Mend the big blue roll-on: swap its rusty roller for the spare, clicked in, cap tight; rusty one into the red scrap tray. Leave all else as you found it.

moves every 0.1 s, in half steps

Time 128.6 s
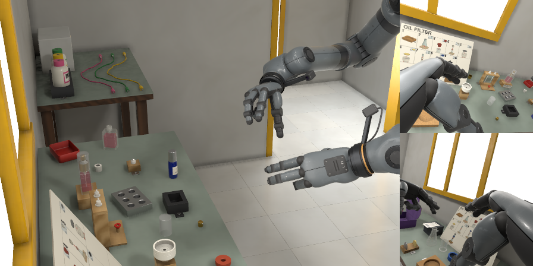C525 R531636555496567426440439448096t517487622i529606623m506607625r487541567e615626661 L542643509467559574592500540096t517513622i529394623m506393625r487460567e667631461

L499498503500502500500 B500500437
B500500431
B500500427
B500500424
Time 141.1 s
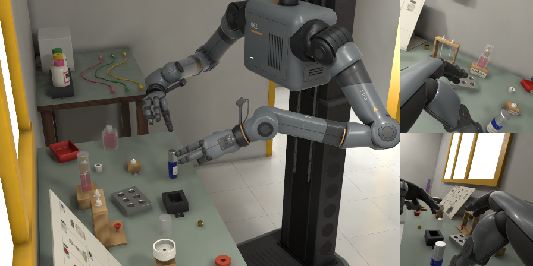C525 R461680652525567430464439429096t517487622i529606623m506607625r487541567e497670782 L489687613442559556569500572096t517513622i529394623m506393625r487460567e622674617

L501502502
hold
hold
R502500495506496503500t500503501i500497501m500497500 L497506504501500502500t500497501i500503501m500503500
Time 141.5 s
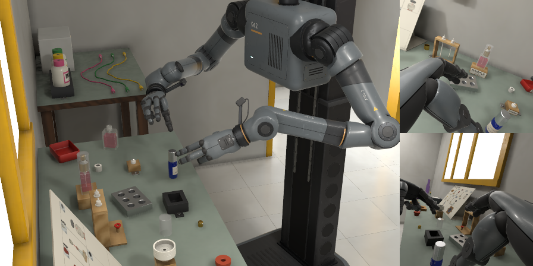C525 R461680652525567430464439429096t517487622i529606623m506607625r487541567e497670782 L489687613442559556569500572096t517513622i529394623m506393625r487460567e622674617

R503500489513494507500t500508502i499492501m500491500 L495514507504500503500t500491502i499508501m500509500
R506498481518490513500t500512502i499489501m500488500 L493518508505500504500t500488502i499511501m500512500
R508498477522486515500t500511501i499488500m500488500 L493518508505500504500t500490501i499512500m500512500
R510498476525486516500t500511500i499489500m500488500 L491522512506500506500t500489500i499510500m500511500
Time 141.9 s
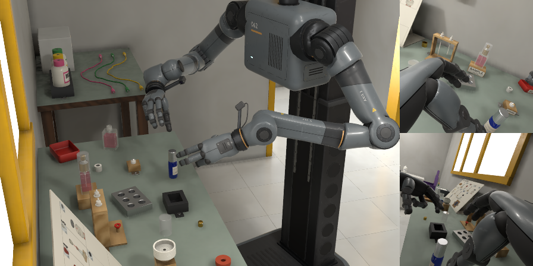C525 R462680648524577441475447419079t517499624i528594625m506595625r487541567e490668778 L487690615440555558569500572079t517501624i528407625m506405625r487460567e622676619

R510498476526486515500t500509499i499489500m500488500 L489530513506500506500t500496500i500502500m500502500
R509496475527486517500t500510500i499488500m500488500 L488530516507500508500t501479499i499509500m500510499r500500498
R509496475526486518500t500511500i500496500m500495500 L486530517507500508500t500499500i500502500m500503500r500501500
R510498476525484516500t500504500i500495500m500495500 L486532517507502508500t500493500i500505500m500506500r500501500
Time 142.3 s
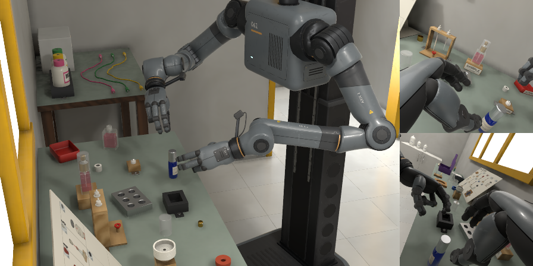C525 R464680644519589459489460409055t517509624i527581625m506582625r487541567e480665769 L485695618438550560569500572057t518488624i527414625m506414624r487460566e620678623

R510498476526484515500t500503500 L488530516507502508500t499507500i500498500m500498501r500500501
R512498475526486515500t500499500i500499500m500499500 L488530516508500507500m500498500
R511496474525486516500t500510499i500495499m500495499r500500499 L488530516508500507500
R510498476525486516500t500501500i500499500m500499500r500499500 L489530517507500508500
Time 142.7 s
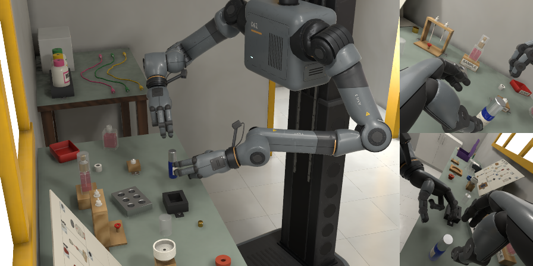C525 R467680638511598481505481402046t517515624i526577625m506578624r487541566e470660758 L482703623435542564570500571063t517493624i527413625m506413625r487460566e618680625

R511502478525486516500t500506500i500497500m500496500 L488530516506500506500
R509512479522486515500t500498500i500502500m500501500r500500501 L489526513506500506500
R508522482517490511500 L492520511505500504500
R506530490510494506500m500502500 L494518510504500503500
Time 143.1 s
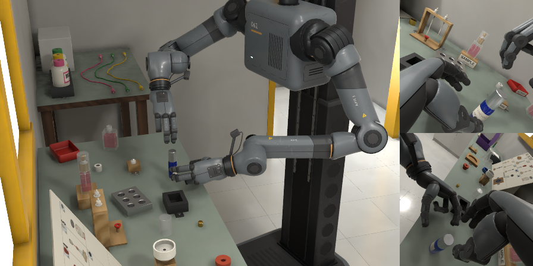C525 R469683634501600499515499401043t517517624i526577624m506577624r487540567e465656746 L479708625433536565570500571064t517494624i527413625m506413624r487460567e616682626

R505532497 L493514508502500504500
R501522502 L496508505502500504500
hold
hold
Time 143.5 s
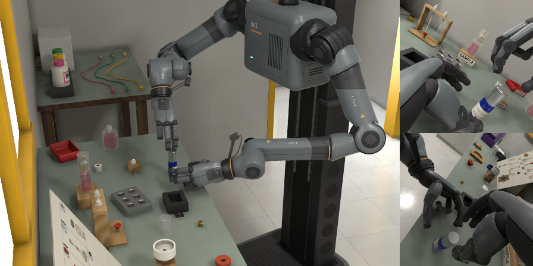C525 R469688634500600500517500401045t517516623i526578624m506577624r487540567e466657746 L478710627433534566570500571064t517494624i527413625m506413624r487460567e615682626

hold
hold
R502500499500510500500t500501500i500498500m500499500 L496502505i500502500m500503500
R502502499500520500500t500505500m500498500r500500499 L491504512t500498499i500504500m500505500
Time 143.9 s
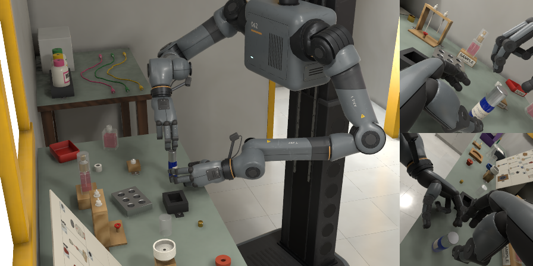C525 R469688634500600500514500401045t517516623i526577624m506577624r487540567e466657746 L478711627433534566570500571063t517494624i527414625m506414624r487460567e615682626

R502502499500528500500t500501500m500499500 L485506518m500505500
R502502499498536501500 L480508522t500497500i500504500m500505500
R503504501498540501500 L478508523t500495500i500504500m500505500
R503504501500544500500 L479508520t500495500i500505500m500505500
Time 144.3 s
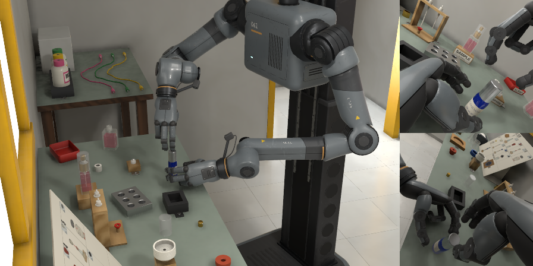C525 R469688634500600500488500401042t517518623i526576624m506576624r487540566e469661746 L474712632433534566570500571054t517490624i527419625m506420625r487460567e611685631

R502502499501546502500 L482506517t500496500i500505500m500505500
R504502498499546503500 L488506511t500496500i500505500m500505500
R504504500498544501500 L494502506t500496500i499505500m500505500
R503504501500544500500 Lt500496500i499506500m500505500
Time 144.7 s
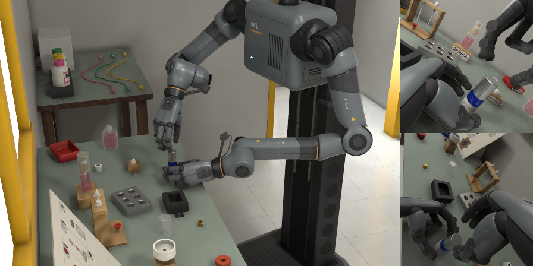C525 R470689634500600499455499411042t517518623i526576624m506576624r487540566e473666743 L471713634433534566570500571042t517485624i526425625m506427624r487460567e608687634

R503504501501546502500 Lt500496500i499506500m500505500
R502504499501544502500 Lt500496500i499506500m500505500
R502504499500544500500 Lt500495500i499506500m500505500
R503508501500542500500 Lt500495500i499506500m500505500
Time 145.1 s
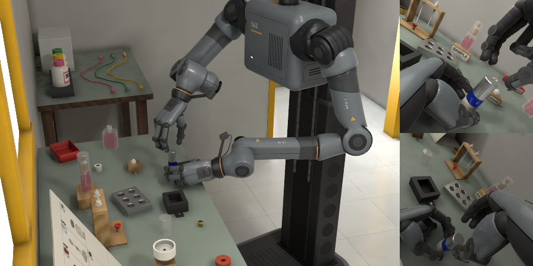C525 R470690634501600500428500431042t517518623i526576624m506576624r487540566e477671737 L471713634433534566570500571030t517480624i525433625m506433625r487460567e608687634

R503512501501538502500 Lt500495500i499506500m500505500
R501516502501534502500 L499500503t500495500i499506500m500505500
R500518500500534500500 Lt500501500i500502499m500505500
R500520500500532500500 L500502500t501490498i499507498m500504498
